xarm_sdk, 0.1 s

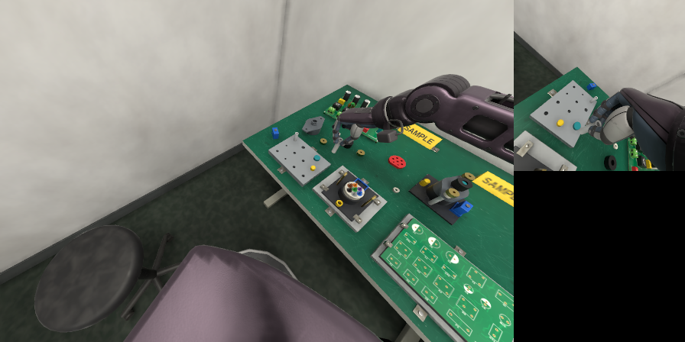R 508 3 904, 1 0 -100, 39 92 1, 4, tips 13 29 104, 20 44 105, 5 47 105, -8 35 49, -18 34 44. Base. Camera 111 34 1254, 47 28 -84, 51 -86 0
arm.set_servo_cartesian([507.5, 3.1, 904.3, 179.6, 0.5, 157.0])
arm.set_gripper_position(41)
arm.move_thumb(13.1, 29.2, 104.0)
arm.move_index(20.2, 44.1, 105.2)
arm.move_middle(5.2, 47.2, 105.4)
arm.move_ring(-8.3, 34.6, 48.9)
arm.move_little(-18.2, 34.0, 44.2)
base.move(0.0, 0.0, 0.0)

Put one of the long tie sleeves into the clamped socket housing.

arm.set_servo_cartesian([481.8, -45.1, 903.4, 179.9, 0.2, 157.0])
arm.set_gripper_position(0)
arm.move_thumb(13.6, 36.2, 102.1)
arm.move_index(19.6, 42.1, 104.3)
arm.move_middle(5.0, 42.6, 103.4)
arm.move_ring(-8.4, 34.3, 49.4)
arm.move_little(-18.0, 34.1, 44.1)
